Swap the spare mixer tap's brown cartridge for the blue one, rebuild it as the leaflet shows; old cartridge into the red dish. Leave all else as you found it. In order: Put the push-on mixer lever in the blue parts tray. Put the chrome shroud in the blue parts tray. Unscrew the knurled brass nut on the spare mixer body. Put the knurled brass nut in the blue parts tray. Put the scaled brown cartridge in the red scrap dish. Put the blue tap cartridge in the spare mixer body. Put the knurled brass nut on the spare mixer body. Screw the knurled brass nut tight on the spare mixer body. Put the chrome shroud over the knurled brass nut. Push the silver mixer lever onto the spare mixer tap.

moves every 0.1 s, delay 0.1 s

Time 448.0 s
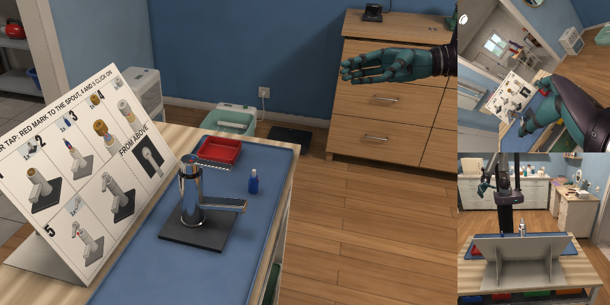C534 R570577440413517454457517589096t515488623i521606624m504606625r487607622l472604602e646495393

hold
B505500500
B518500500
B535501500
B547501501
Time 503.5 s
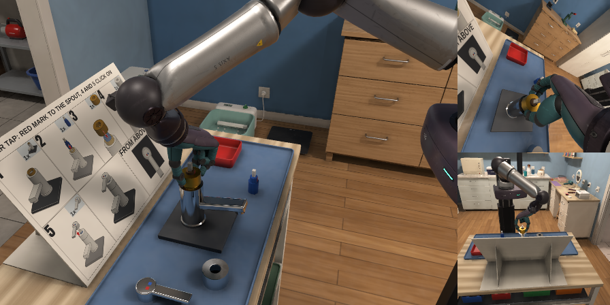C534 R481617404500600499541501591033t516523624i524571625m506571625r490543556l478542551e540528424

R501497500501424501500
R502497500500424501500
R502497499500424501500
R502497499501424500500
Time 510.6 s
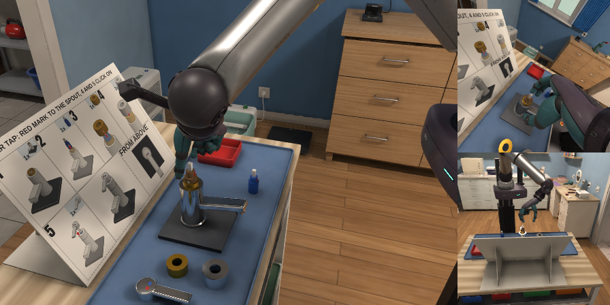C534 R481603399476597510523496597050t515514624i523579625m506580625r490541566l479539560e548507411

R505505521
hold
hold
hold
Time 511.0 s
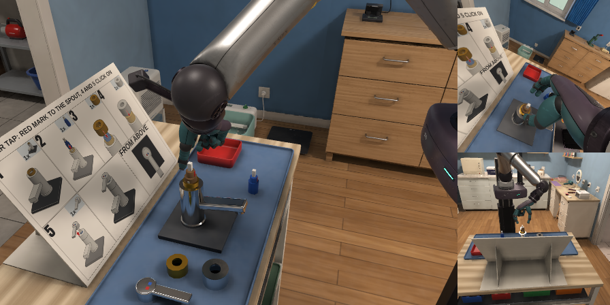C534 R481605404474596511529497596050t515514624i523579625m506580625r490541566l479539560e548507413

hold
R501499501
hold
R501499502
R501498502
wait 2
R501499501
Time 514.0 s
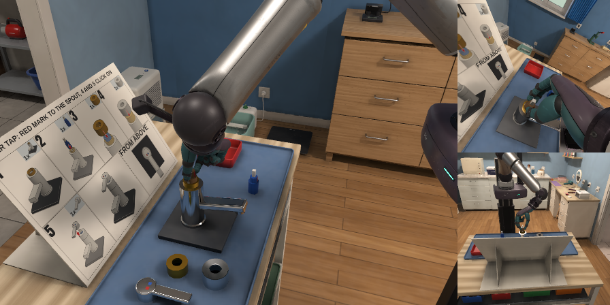C534 R481615405475596512530496595012t515531625i524556625m506559626r490541564l479539558e544513413

R501472502r500500497l501500497
R502464506r500500497
R505469519l500500498
R508480535r500500497l500500498
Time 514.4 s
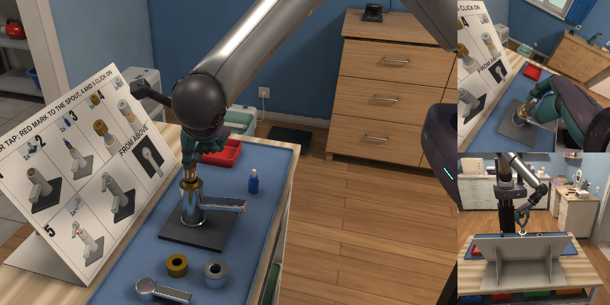C534 R482606406474596512529496595010t515532624i524556625m506557626r490540561l479539555e549507414

R511497552
R513510564i498495498r500500497l500501498
R514520569
R515525571
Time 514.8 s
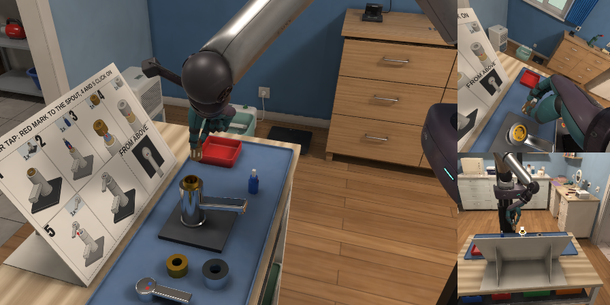C534 R485607423475596511530497595010t515532624i523556625m506557625r491540558l479540553e554504422

R515529571r499501498l500501499
R515531570
R515533569
R514533568r500502499l500501499
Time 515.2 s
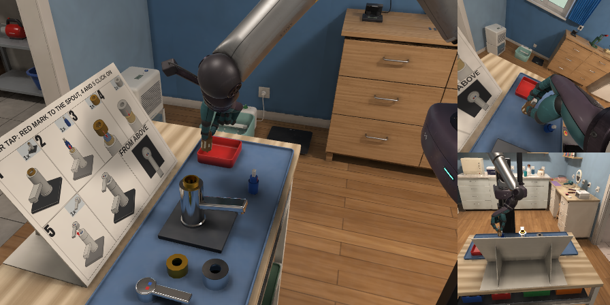C534 R489616445475596511530497595010t515532624i523556625m506557625r490541557l478541552e556507432

R513532564
R513531559
R511525548
R508519535
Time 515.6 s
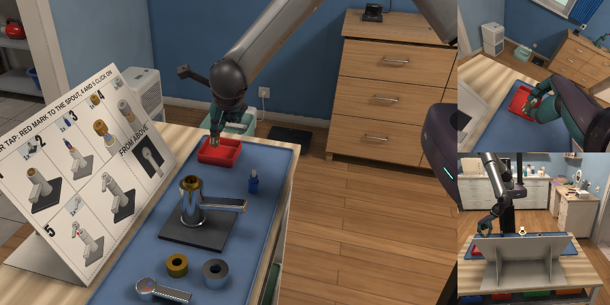C534 R492626464475596511530497595010t515532624i523556625m506557625r490543556l478542551e557512440

R506511521
R503505511
Re501504505
hold
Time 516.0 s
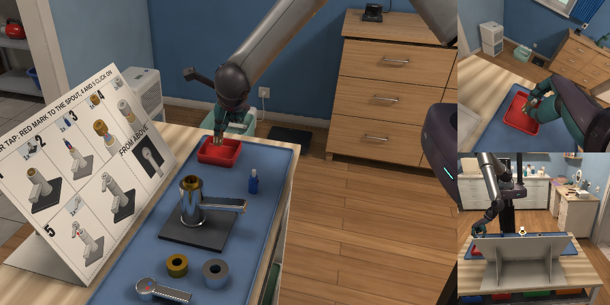C534 R494629470475596511530497595010t515532624i523556625m506557625r490543556l478542551e558514443

hold
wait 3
R501499499
R501500498
hold
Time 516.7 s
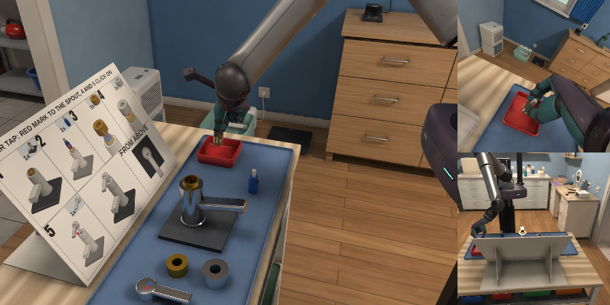C534 R494629470475596511530497595010t515532624i523556625m506557625r490543556l478542551e558514443

hold
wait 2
R501504499500500499500
R501510499500500498500
R500515499500500497500
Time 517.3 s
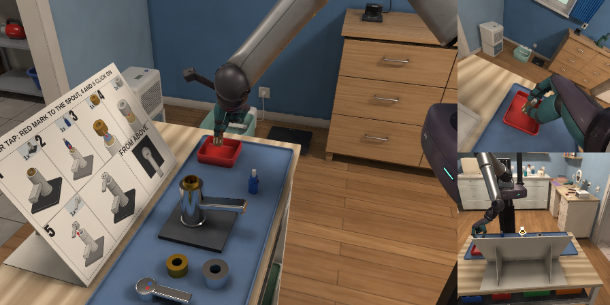C534 R494630469475596511530496595010t515532624i523556625m506557625r490543556l478542551e557515443

R500517499500500496500
R500516499500500496500
R501514499500500496500
R501511499
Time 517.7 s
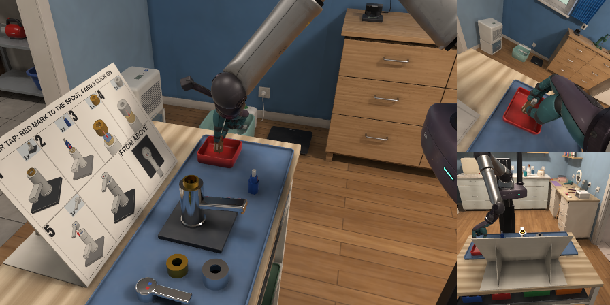C534 R493635469479597511529495595010t515532624i523556625m506557625r490543556l478542551e554519443

R501508499500500498500
hold
hold
hold
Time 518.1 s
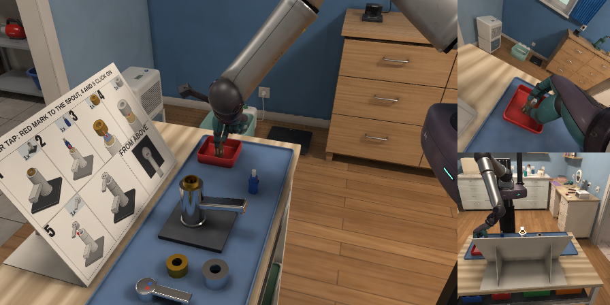C534 R493638469481598511529495595010t515532624i523556625m506557625r490543556l478542551e553521443

R501500500
hold
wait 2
Rt500508498m500496498
Rt500503500i500498500m500499500
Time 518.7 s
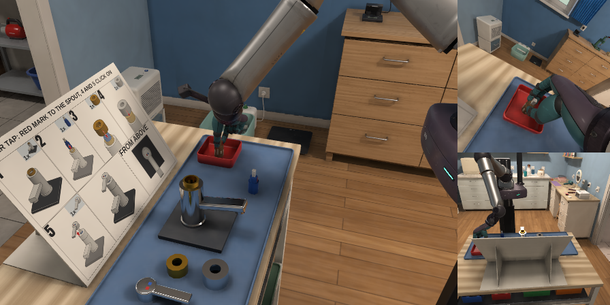C534 R493638469481598511529495595010t515531624i523556625m506557625r490543556l478542551e553521443

Rt500499500i500501500m500501500
Rt500497500i500504500m500503500
Rt500495500i500506500m500505500
Rt500490500i501514500m500513500r500500503l500500503
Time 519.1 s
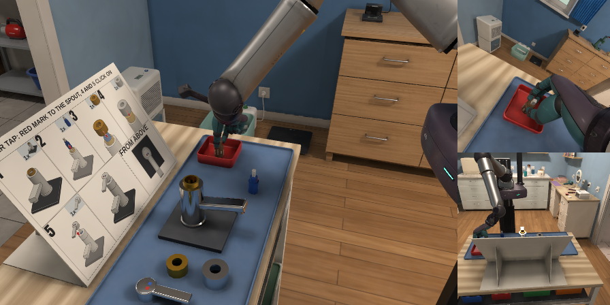C534 R493638469481598511529495595017t515528624i523559625m506560625r490543556l478542551e553521443

Rt500493500i500511500m500511500r500499504l500499503
Rt500498500i500507500m500507500r500498507l501498506
Rr500499504
Rr500501503l500500503
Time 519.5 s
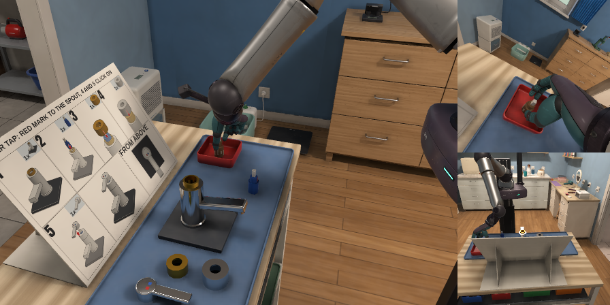C534 R493638469481598511529495595033t515523624i524570625m506570626r490541562l479540556e553521443

Rr500500502l500500502
Rr500500502l500500502
R501497500
R501489499r500499501
R502478497499500499500r500499501
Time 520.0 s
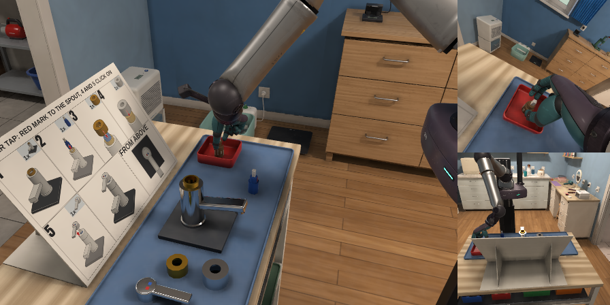C534 R493637469481598511529495595032t515523624i524570625m506570626r490541565l478540559e553521443

R507465488499500497500
R513457477498500495500r500500501
R521463461498500493500r500500501
R528474448497500491500
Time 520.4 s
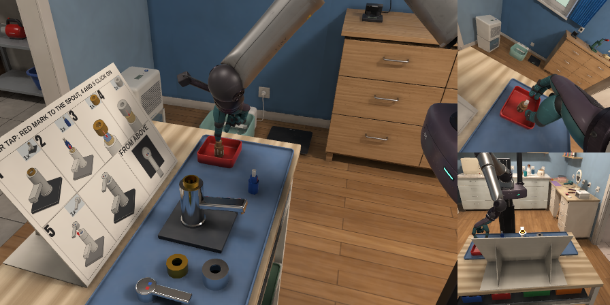C534 R497626463485598510529495596032t515523624i524570625m506570626r490540566l478540559e558512441

R533490439497500490500l500499501
R534501436497500490500
R533510438497500491500
R530514444498500492500
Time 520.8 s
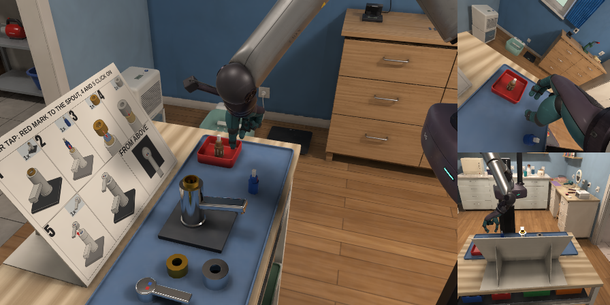C534 R507625444495600507529495596032t515523624i524570625m506570626r490540566l478539560e557508435

R525514455498500494500
R519512466499500495500
R513507480499500497500
R507504490
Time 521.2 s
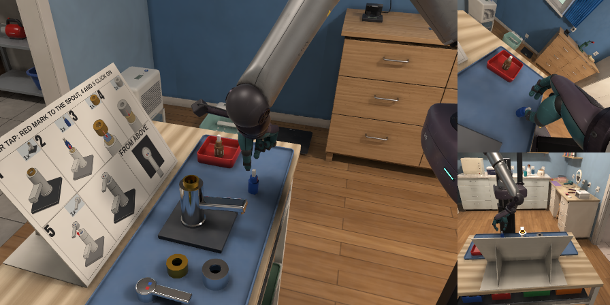C534 R513629432501600505528494596032t515523624i524570625m506570626r490540566l478539560e553509431

hold
hold
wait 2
R502508501500499500500t500505500i500495500m501495500
R503517501500498500500
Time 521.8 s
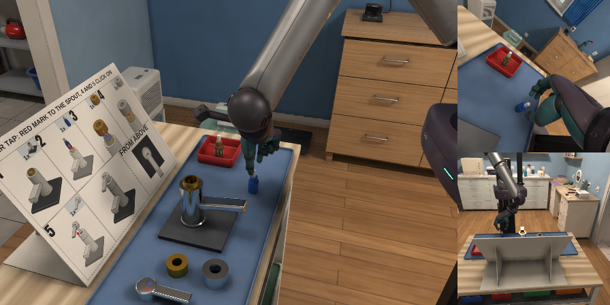C534 R514629431502600505528495596032t515524624i524570625m506570626r490540566l478539560e553510431

R504524501500497500500i500495500m500494500
R503524501t500504500i500495500m500494500
R503520500t500504500i500495500m500494500
R502515500i500495500m500494500
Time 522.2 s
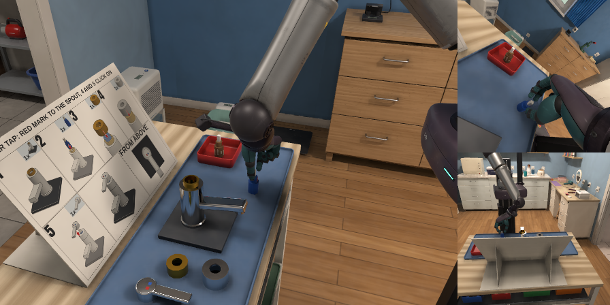C534 R515636431502600505526495596019t515529624i524563626m506563626r490540566l478539560e550515431

Rt500504500i500494500m500494500
R501504500t500504500i500494500m500494500
Rt501500500i500499499m500499499
R501501500t501505499i499498499m500498499r500500499l501500499
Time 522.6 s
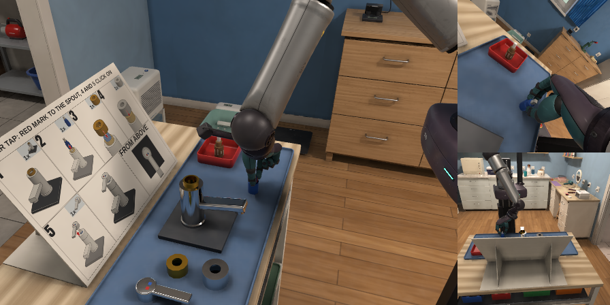C534 R515639431501600505525495597012t515531625i524558626m507557626r490540566l478539560e549516431

Rt501510497i499496498m500497498r500500497l501500497
R501498500t501512496i499494498m499495498
R501489500r500500497
R499476499t501511497i499493498m499494498r500500497l501501497
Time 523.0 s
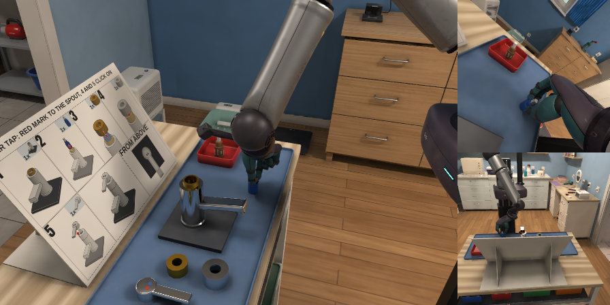C534 R515639431501600505525495597010t515533624i524559626m506557625r490540564l479539557e549516431

R496458496
R491444492r500500497e523468497
R482437486500501500500i498493498r500500497l500500498
R474438479
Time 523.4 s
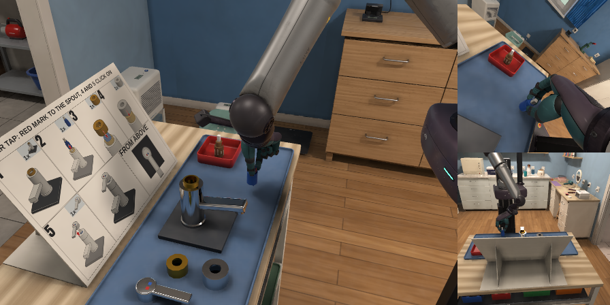C534 R513627430501600505525495597009t515533624i524559626m506556625r490540560l479540555e555507430

R464445472500501500500r500501497l500500498
R457453465500501500500
R451464461
R449474458500501500500t500511497r499501499l500501499
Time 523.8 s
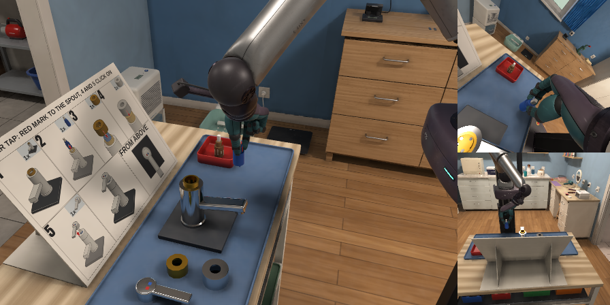C534 R502610421501600505527495596010t515533624i524559626m506556625r491541557l479540553e555504424

R450485459
R455493463500501500500
R465500471m500496498r500501499l500501499
R476504480
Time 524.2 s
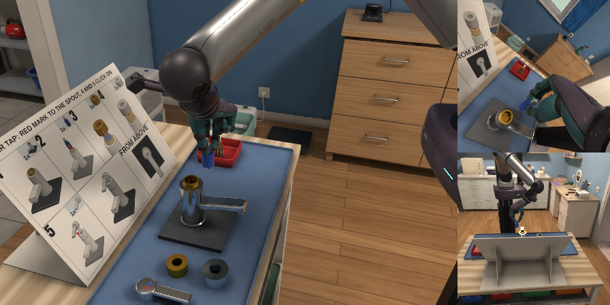C534 R486605409502600505528495596010t515533624i524558626m506556625r490542557l479541552e546512416

R487505489
R494503495
hold
hold
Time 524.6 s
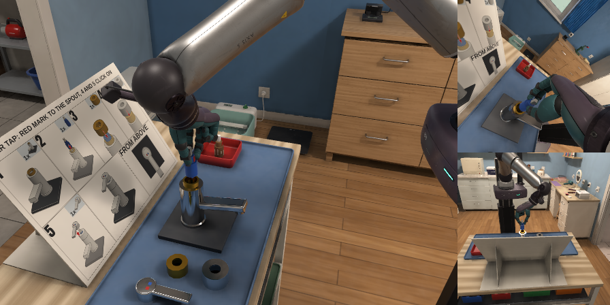C534 R481606404502600505528494596010t515533624i524558626m506556625r490542556l478541551e543515413

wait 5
R501499502
hold
hold
R503502502499498502500
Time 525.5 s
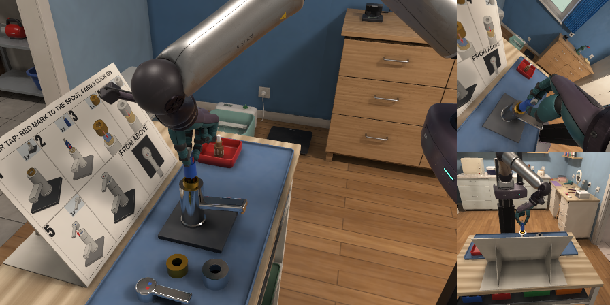C534 R481606405502600505528494596010t515533624i524558626m506556625r490542556l478541551e543515413

R504506502499496503500
R504510501
R503512501
R502513501
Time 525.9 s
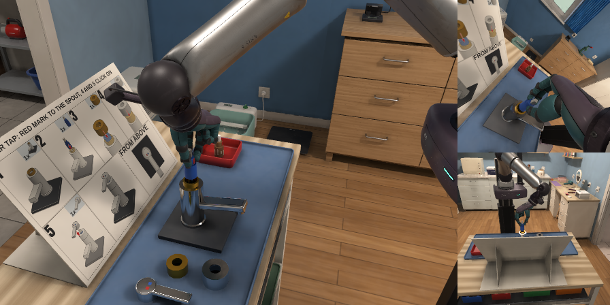C534 R482608405499600505525496597010t515533624i524558626m506556625r490542556l478541551e544515414

R501513501
R501512501
R501510501
R501509501
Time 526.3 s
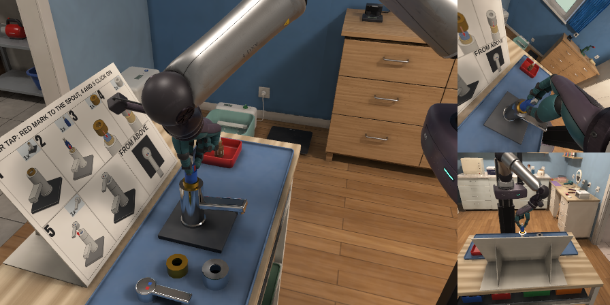C534 R481612405499600504525496597010t515533624i524558626m506556625r490542556l478541551e542517414

R502508501
hold
R502503501
R501501501
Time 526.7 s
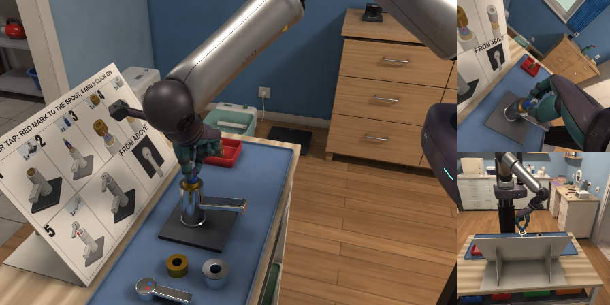C534 R482615405499600504525496597010t515533624i524558626m506556625r490542556l478541551e542518414

R501501501
hold
hold
Rt500506499i499496499m500498500
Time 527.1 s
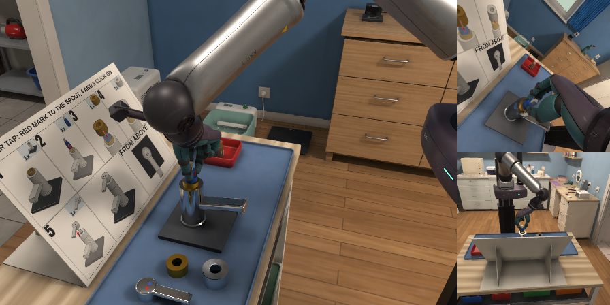C534 R481615405499600504525496597010t515533624i524558626m506556625r490542556l478541551e542518414

Rt501500500i500500501m500500501
Rt500498500i500502500m500502500
Rt500496500i500505500m500505500
Rt500491500i501513500m500515500r500499502l500499501
